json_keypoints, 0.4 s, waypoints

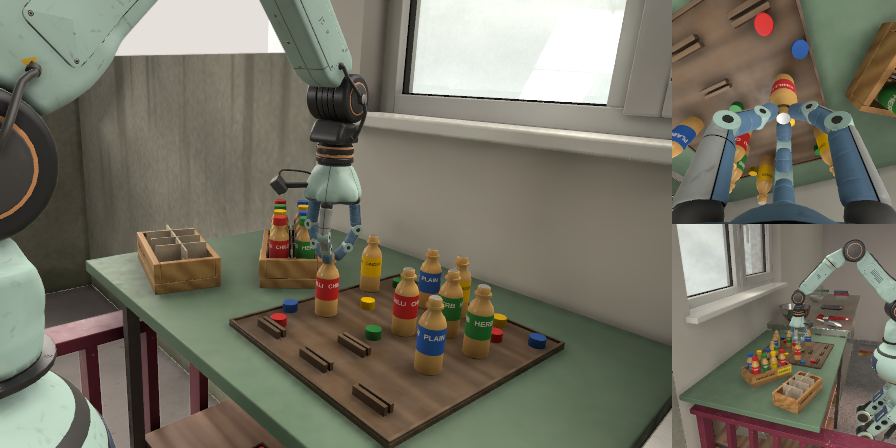R 483 71 119, 0 0 -100, 86 50 0, 13, tips 0 -16 147, 13 7 146, -11 6 146. Base. Camera -105 -475 382, 71 65 -26, 68 -73 6
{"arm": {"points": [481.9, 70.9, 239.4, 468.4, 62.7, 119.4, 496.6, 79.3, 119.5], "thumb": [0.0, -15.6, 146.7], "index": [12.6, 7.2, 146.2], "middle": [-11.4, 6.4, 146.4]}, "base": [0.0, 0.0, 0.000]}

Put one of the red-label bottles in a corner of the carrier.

{"arm": {"points": [480.6, 80.2, 271.4, 471.7, 74.7, 151.4, 489.8, 85.2, 151.4], "thumb": [0.0, -2.9, 141.1], "index": [-2.4, -1.8, 137.8], "middle": [3.2, -1.9, 138.0]}, "base": [-0.5, 0.0, 0.000]}
